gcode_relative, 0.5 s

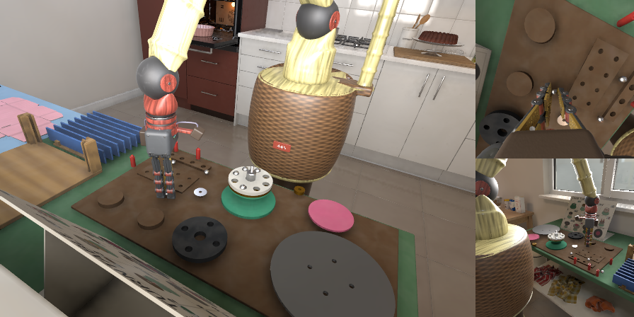R 570 -187 42, 0 1 -100, -91 -41 -1, 15. Camera 998 178 483, -78 -33 -53, -43 90 7

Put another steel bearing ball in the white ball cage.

G91 G1 X-47.8 Y79.2 Z66.7 A0.0 B0.0 C0.0 S12.0
